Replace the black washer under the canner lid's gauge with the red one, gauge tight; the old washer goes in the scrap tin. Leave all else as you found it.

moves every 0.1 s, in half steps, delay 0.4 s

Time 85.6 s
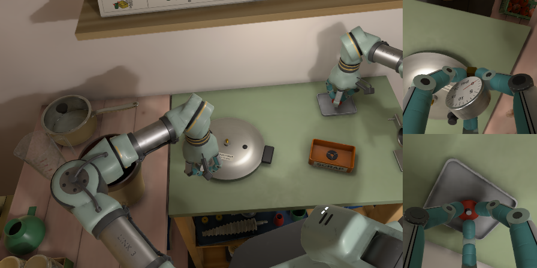C555 R594733443500600500400500492019t500482645i514508645m484508645e628661382 L484711371500600499426499432014t500517646i513494646m486494646e429649328

R496422495
R488426493
R469446485t500501499
R444466477501502498500
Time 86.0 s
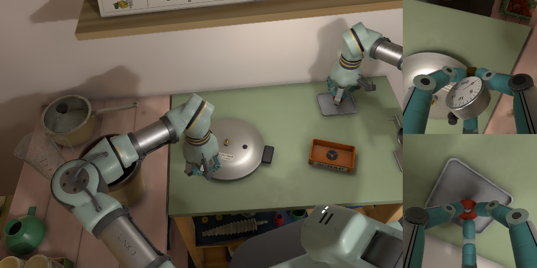C555 R594729442500600500400500492018t500482645i513508645m484508645e629659381 L484710371500600499426499432014t500517646i513494646m486494646e429649328

R411482466501504498500
R382490455500506500500
R363494448500506500500
R354496442500506500500
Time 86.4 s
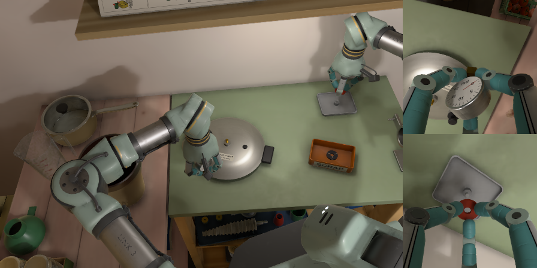C555 R592718442500600500400500492018t500482645i513508645m484508645e628653381 L484710371500600499426499432014t500517646i513494646m486494646e429649328

R351498440500506500500
R349498439500506500500
R349498439499506502500
R348496441499506502500
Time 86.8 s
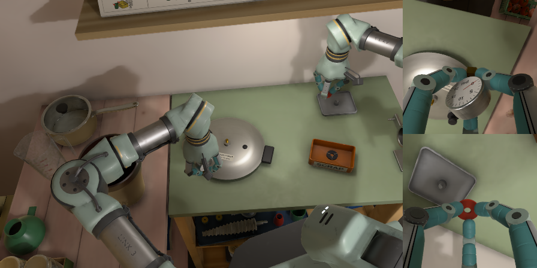C555 R578717437500600500400500494018t500481645i513508645m484508645e624652382 L484710371500600499426499432014t500517646i513494646m486494646e429649328

R350498442499506502500
R350498442500506500500
R351498440500506500500
R351496440502506501500 Lm510509494
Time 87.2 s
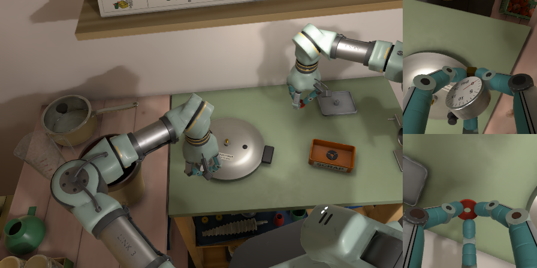C555 R556717428500600500400500497018t500481645i513508645m484508645e612651385 L484710371500600499426499432014t500517646i513494646m486494646e429649328

R351496440502506501500
R354498442502506501500
R364502446499506502500
R381506452499506502500
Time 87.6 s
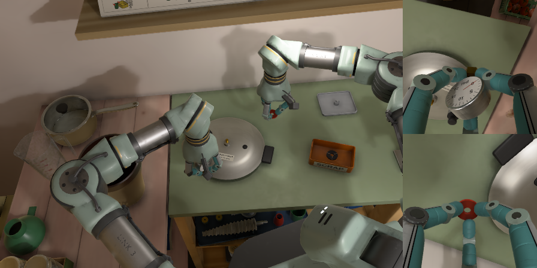C555 R533717420500600500400500500018t500481645i513508645m484508645e596652387 L484711371500600499426499432014t500517646i513494646m486494646e429649328

R413508462
R445508475
R471506487
hold
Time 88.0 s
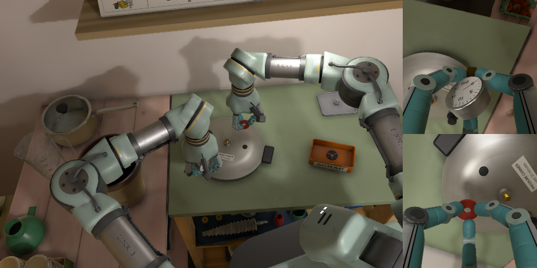C555 R511717412500600500400500503018t500481645i513508645m484508645e577652385 L484710371500600499426499432015t500517646i513494646m486493646e429649328

hold
hold
hold
hold
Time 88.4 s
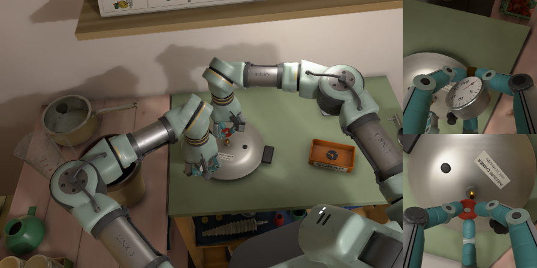C555 R499718407500600500400500505018t500481645i513508645m484508645e566654383 L483711371500600499426500432015t500517646i513494646m486493646e429649328

R504498498
R505498496
R505498492
R506498487
R509498482
R509502482
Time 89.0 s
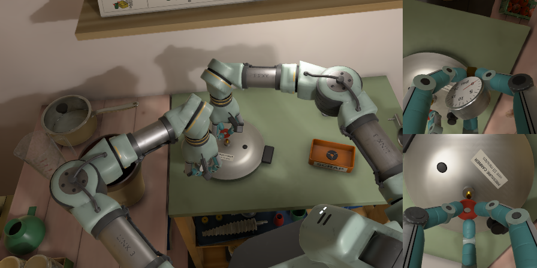C555 R499719407500600500400500505018t500481645i513508645m484508645e565655383 L483711371500600499426500432015t500517646i513494646m486493646e429649328

R508510484
R505518489
R504524493
R502526497
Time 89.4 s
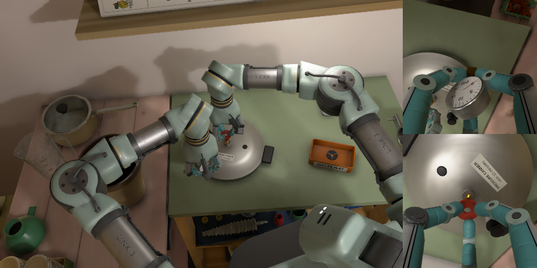C555 R499719405500600500400500505018t500481645i513508645m484508645e566654383 L483711371500600499426500432015t500517646i513494646m486493646e429649328

R502526497
R502524497
R502518497
R504512498t500500501i498499499m502500499
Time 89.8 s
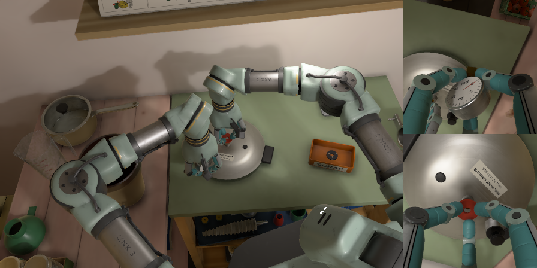C555 R500722404500600500400500505018t500481645i513508645m484508645e568656384 L483711371500600499426500432015t500517646i513494646m486493646e429649328

Ri499499499
hold
hold
Rt500503498i495497497m505497497
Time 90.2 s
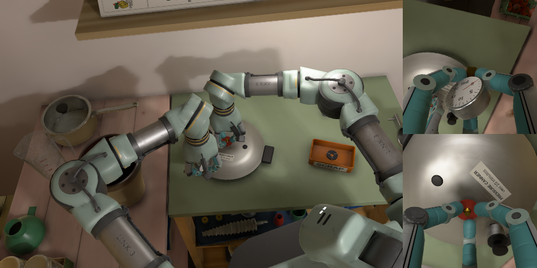C555 R500726404500600500400500505018t500481645i513508645m484509646e568659384 L483711371500600499426500432015t500517646i513494646m486493646e429649328

Rt500506497i490494495m510494495
Rt500507496
Rm511494495
Ri489494494
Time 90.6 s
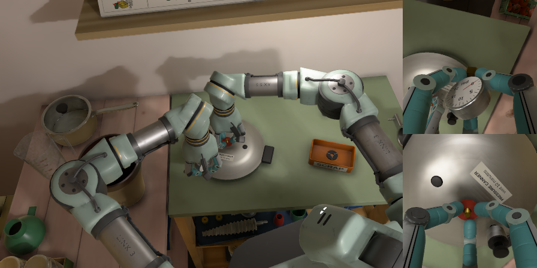C555 R500726404500600500400500505018t500482646i513508645m484509645e568659384 L483710371500600499426500432015t500517646i513494646m486493646e429649328

Ri490494494
Rt500503498i495497496m506496496
Rt500495501i504502500m498501500
Rt500491501i510506501m492504501
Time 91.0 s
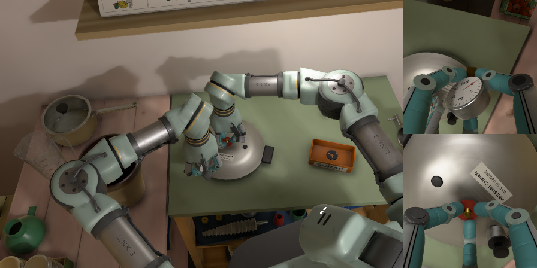C555 R500726404500600500400500505018t500482645i513507645m484509645e568659384 L483711371500600499426500432015t500517646i513494646m486493646e429649328

Rt500490502i512507502m491505502
Rt500492501i509505501
R501498498t500497501i504502501
Rm499501500
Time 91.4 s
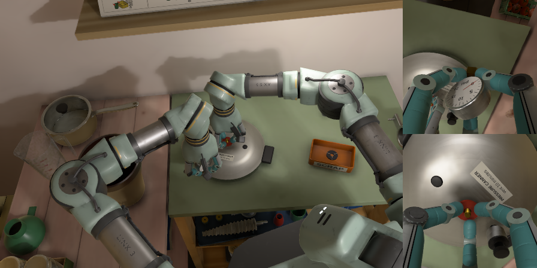C555 R500726404500600500400500505020t500480645i514508645m484509645e568659384 L483711371500600499426500432015t500517646i513494646m486493646e429649328

hold
hold
hold
R504494498
R504490498
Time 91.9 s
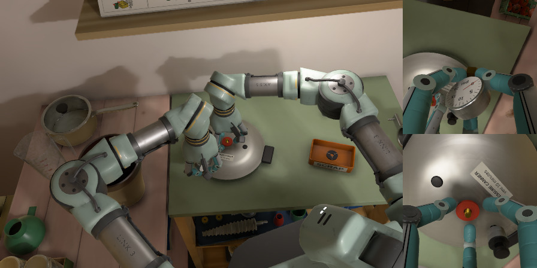C555 R500726404500600500400500505040t500471647i525514647m476514647e568659384 L483711371500600499426500432015t500517646i513494646m486493646e429649328

R504476498
R504462498t500505500i496498500m504498500
R508456495503498502500t500511500i495497500m505497500 L504496500
R516460493506494506500t500506500i495497500 L507496507503500499500
R532476490511488512500t500506500i495497500m505497500 L516496524504500498500
R551490487517482518500i495497500m505497500e592494519 L526498542505500496500
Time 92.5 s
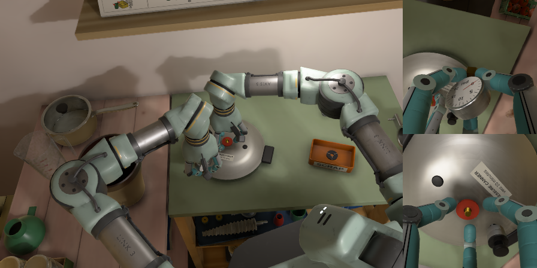C555 R500724404500600500400500505039t500472647i524513647m476514647e568658384 L483711371500600499426500432015t500517646i513494646m486493646e429649328

R565504482521476523500t500504498i496498498m504498498 L536498563509498494500
R576510477525472528500t500509496i490495495m509494495 L544498577509498494500
R580512474527470529500t500501500i499500500m501499500 L549498584511496493500
R581512472529468530500t500498502 L550498590511496493500
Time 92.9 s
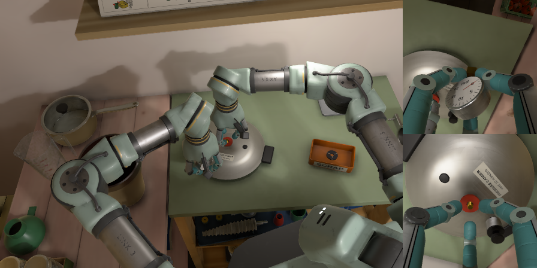C555 R502720403497600503400497502026t500481647i519510647m482511647e571655384 L484710373501600500426501432015t500517646i513494646m486493646e429649328

R581512472531468529500t500496502 L552498591512496491500
R579512471532468527500 L550500590511496490500
R579514471534470526500t500499500 L545508582511498490500
R574516473533474523500 L538514571510498492500
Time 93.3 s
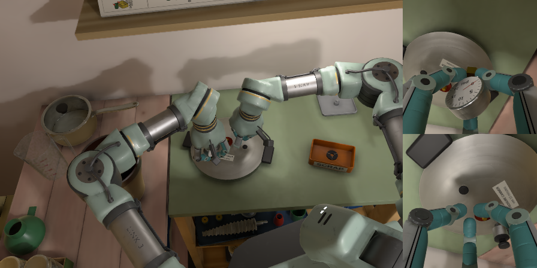C555 R513721401482597515402484487013t500486645i513508645m487507645e590656387 L491711384504600505427506432015t500517646i513494646m486493646e435650334

R561518477529478518500 L528520550
R548522480522484514500 L519522530
R528524485515490510500e544528485 L509518515
R515528491 L503512507
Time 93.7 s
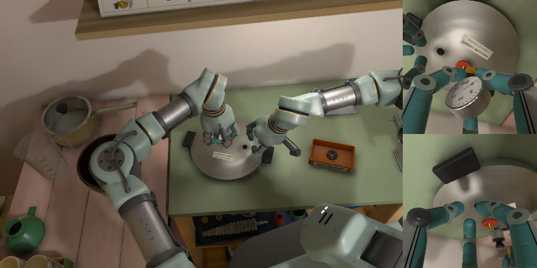C555 R524723398465590526409474468019t500483647i515509647m485508646e611661386 L498711398508599510429513431015t500517646i513494646m486493646e444653340

R504528493
R502526497
R499522497
R501516498
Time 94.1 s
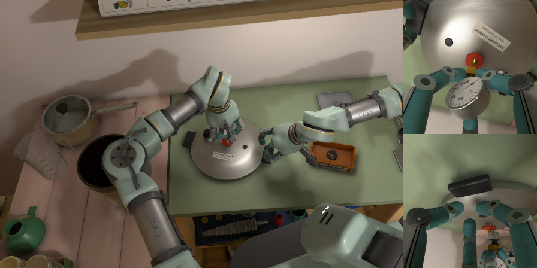C555 R531727395456583534414472457019t500482647i515509647m485508646e626667383 L501715404510599512430516431015t500517646i513494646m486493646e448657344

hold
R499506497
hold
Rt500498501i500499500
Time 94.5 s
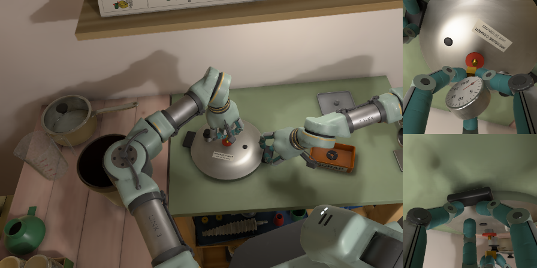C555 R531731395455583534415472456019t500483646i515509647m485508646e626669383 L501715404510599512430516431015t500517646i513494646m486493646e449657344

hold
Rt500497501
Ri501499500
Rt500496502
hold
Ri502499501
Rt500495502 L498496496
hold
Rt500495503i502500501
L497498498
Rt500495503
hold
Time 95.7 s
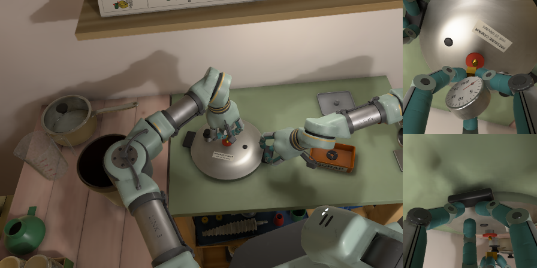C555 R532731395455582535415472456017t500484646i515508646m485508646e626670383 L501715404510599512429516431015t500517646i513494646m486493646e448657344

Rt500494502
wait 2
Ri502501500
Rt500494502 L498500499
Rt500493503i502501501 L498506499
Ri502501501 L498512499
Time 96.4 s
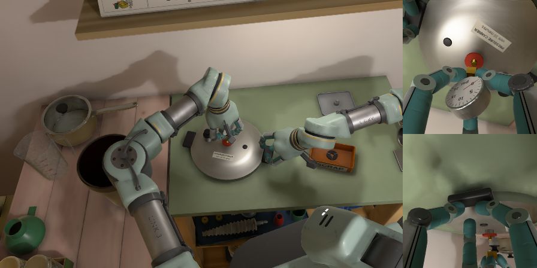C555 R531731395455582534415472456018t500483646i515508647m485508646e626670383 L501716404510599512430516431015t500517646i513494646m486493646e448657344

R499506497498500499500 L498520499
L498522499
L498524499
Ri501501501 L498524499
L499522497
Rt500493503 L499516497
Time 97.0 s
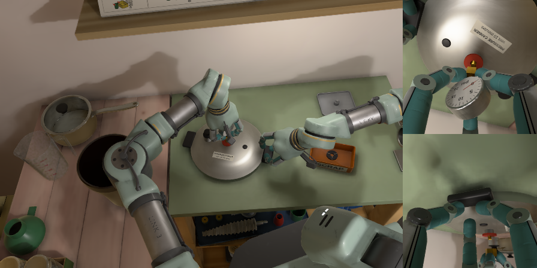C555 R531731395455582534415472456019t500483647i516509647m485508646e626670383 L501718404510599512430516431015t500517646i513494646m486493646e448659344

L499510497
Rt500492502
hold
hold
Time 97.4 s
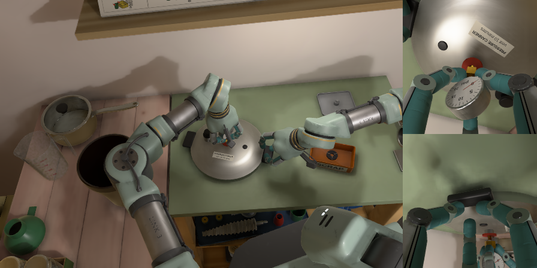C555 R531731395455583534415472456019t500483647i515509647m485508646e626670383 L501721404510599512429516431015t500517646i513494646m486493646e448661344

hold
Rt500493503 Lt501482490m509510494
hold
Ri502501500
L498500499500508500500
L498500499500522500500
Ri501500500 L498500499500552500500
L498500499500590500500
L497500501500624500500
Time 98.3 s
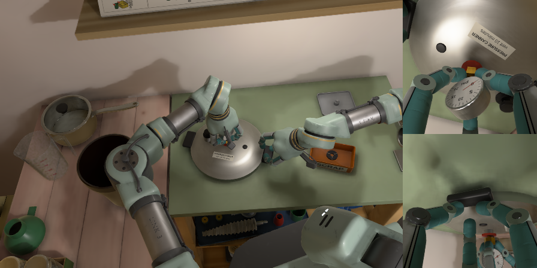C555 R531731395455582534415472456019t500482646i515509647m485508646e626670383 L501723404510599513430516431015t500516646i513494646m486493646e448662344

Ri500499500 L497500501500644500500
L499500502500652500500
Rt500492503 L499500502500654500500
Rt500492503 L499500502501654498500
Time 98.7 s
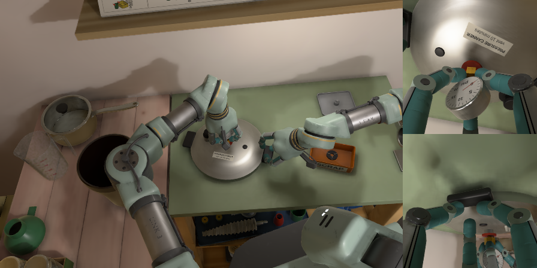C555 R531731395455582534415472456019t500483646i516510647m485508646e626670383 L501723404513599509414516452014t500516646i513493646m486494646e448661344

Rt500492504 L501500503501656498500
L502500501500656500500
Ri499500500 L502500501500660500500
L503500499500662500500
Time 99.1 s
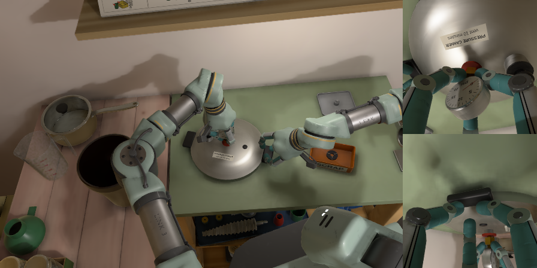C555 R531731395455583534415472456019t500482646i516509646m485508646e626670383 L500723404516599499403516516015t500516646i513493646m486494646e452659346

L503500499500662500500
Rt500492503 L504500498500664500500
L504500498500664500500
Rt500492503 L504500498500664500500m511509494
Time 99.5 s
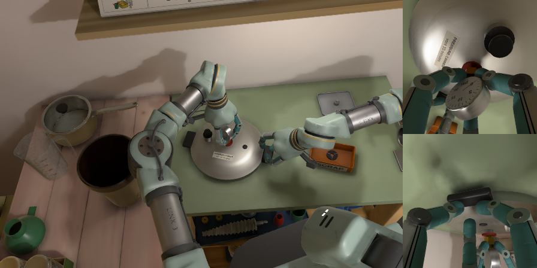C555 R531731395455583534415472456019t500483647i516509646m485508646e626670383 L500723404511599488443516581014t500516646i513493646m486494646e461657349

L505500496500664500500
L503500495500662500500
Rt500493502 L503500495500662500500
L501500494500662500500
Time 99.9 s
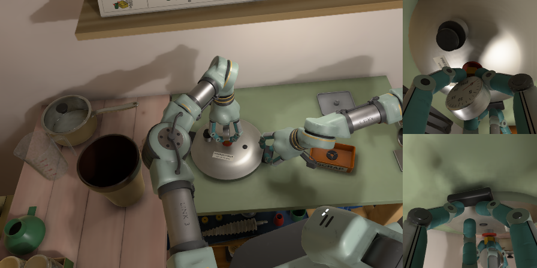C555 R531731395455583534415472456018t500483647i515509646m485508646e626670383 L500723404497599484531516594014t500516646i512493646m486494646e471653352

L501500494500662500500
L500500493500662500500
L500500493500662500500
L499500494500650500500
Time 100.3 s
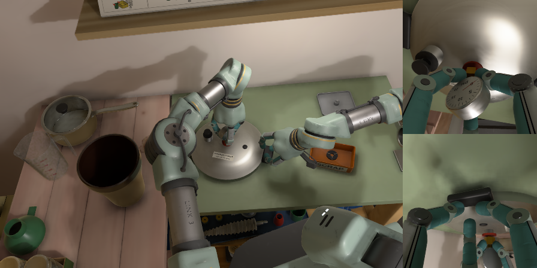C555 R531731395455583534415472456018t500483647i515509646m485508646e626670383 L501723405486599492590516540014t500516646i513493646m486494646e471649351

L499500494500622500500
L499500494500588500500
L498500496500552500500
L499500497
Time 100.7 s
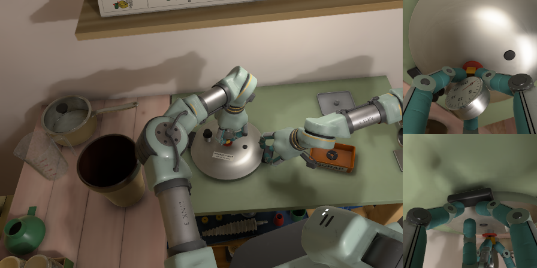C555 R531731395455583534415472456018t500483646i515509646m485508646e626670383 L501723404484599504594516469014t500516646i513493646m486494646e467646349

hold
L499500497i488515490m512508493
hold
hold
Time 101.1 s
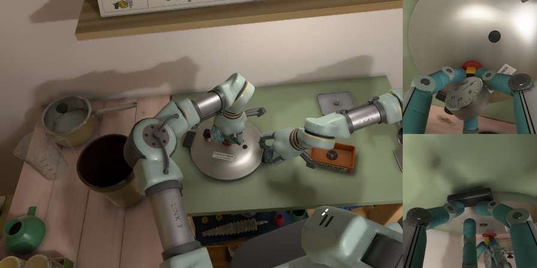C555 R531731395455583534415472456018t500483646i515509646m485508646e626670383 L501723404488599512563517425014t500516646i513493646m486494646e462645347

Lt500489494i491509494m508506496
Lt500497499i498503499m502501499
Lt500501500i501500500m499500500
Lt500502500i502499500m498499500
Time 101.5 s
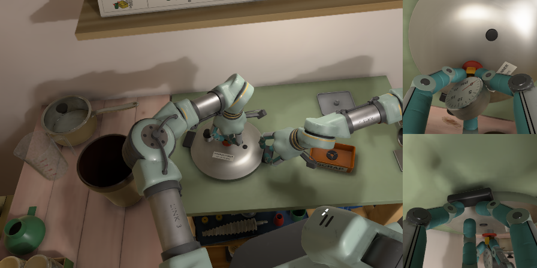C555 R531731395455583534415472456018t500483646i515509646m485508646e626670383 L501723404488599512560517422014t500516646i513493646m486493646e462645347

Lt500503500i503499500m497499500
Lt500505500i506497500m495497500
Lt500505500i507497500m494496500
Lt500503500i505497500m496497500
Li502499500m499498500
hold
L498496499498500499500
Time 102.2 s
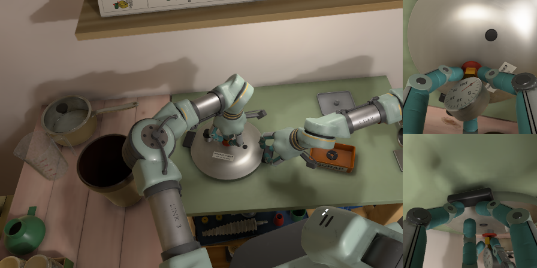C555 R531731395455583534415472456018t500483646i515509646m485508646e626670383 L501723404488599512560516422027t500522646i518490646m481490646e462645347

L498498499494500494500
L498500499490500489500
L498504499485500486500
L496504500483500482500
L496504500483500485500
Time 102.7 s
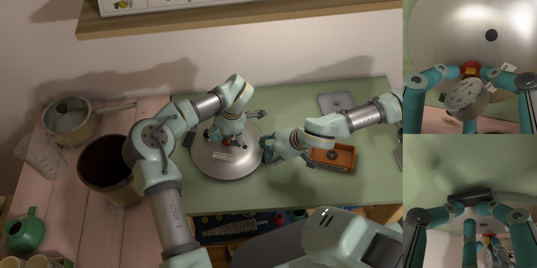C555 R531731395455583534415472456018t500483646i515509646m485508646e626670383 L501723404489599512560516422031t500523646i521488646m480488646e462645347

L496502500489496488500
L498500499493482493500
L499500497498460499500
L499498497502422504500
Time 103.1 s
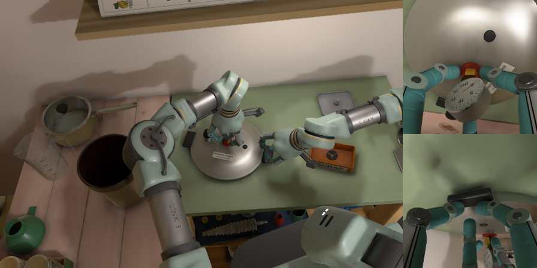C555 R531731395455583534415472456018t500483646i515509646m485508646e626670383 L501724404496600504561506421031t500523646i521488646m480488646e461648348

L499498497506386506500
L502496497507360507500
L502498497510346506500
L502498497510342506500
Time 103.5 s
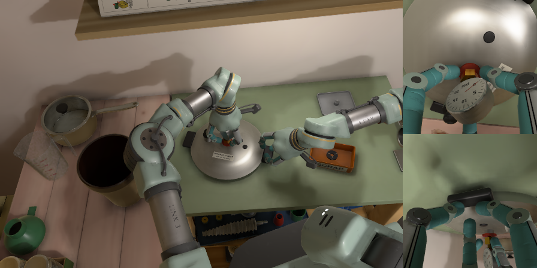C555 R531731395455583534415472456018t500483646i515509646m485508646e626670383 L501724404499600500566501425031t500523646i521488646m480488646e461649348

L501498498512340503500
L499498497512338500500
L499498497513338498500
Rt500492503 L499498497512338496500
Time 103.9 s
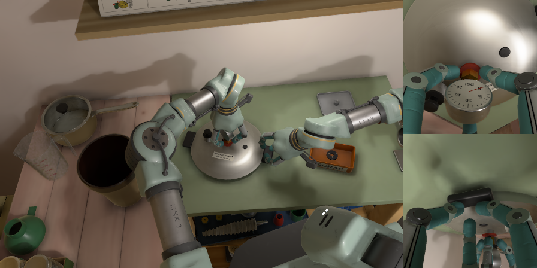C555 R531731395455583534415472456018t500483646i515509646m485508646e626670383 L501724404495600502598505478031t500523646i521488646m480488646e462649348

L498498499512338496500
L498498499512338496500
L498498499512338496500e495522504
L499498497512338496500
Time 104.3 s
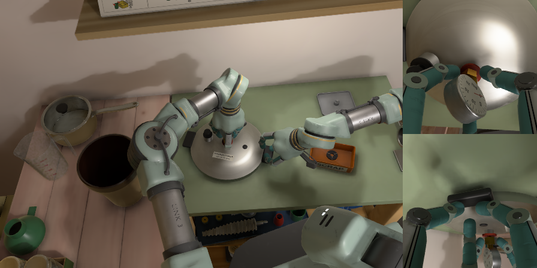C555 R531731395455583534415472456018t500483646i515509646m485508646e626670383 L501724404492600502575504566031t500523646i521488646m480488646e463649349

L499498497512338496500
L499498497512338496500
Rt500493503 L499498497511340497500
L499498497511340497500
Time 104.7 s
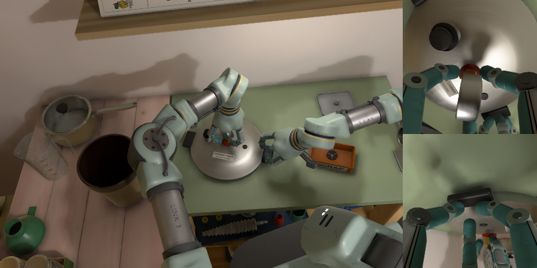C555 R531731395455583534415472456018t500483646i515509646m485508646e626670383 L501724404493600502512499599031t500523646i521488646m480488646e462651349

L498498499512338496500
L498498499512338496500
L498498496510338495500t500500501
L497498498508338491500
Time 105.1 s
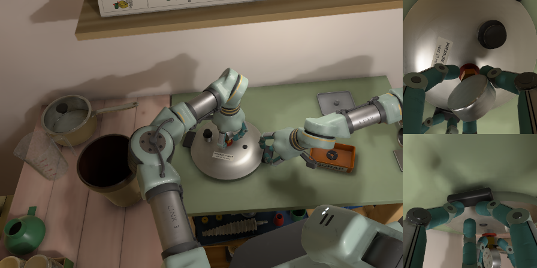C555 R531731395455583534415472456018t500483646i515509646m485508646e626669383 L501724404493600502428493569031t500523646i521488646m480488646e461654349

L497498498506338490500
L498498499505340489500
L498498499502352489500
L498498499501380491500
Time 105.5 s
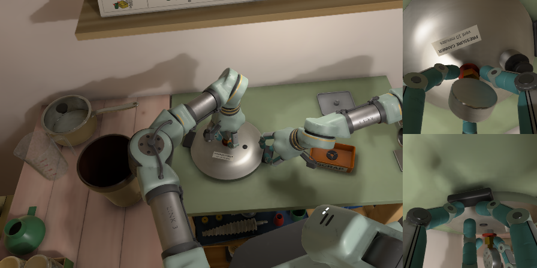C555 R531731395455583534415472456018t500483646i515509646m485508646e626669383 L501724404493600502400493503031t500523646i521488646m480488646e460656349

L497498498500414493500
L498498499500450496500
L499498497
L499498497500490500500
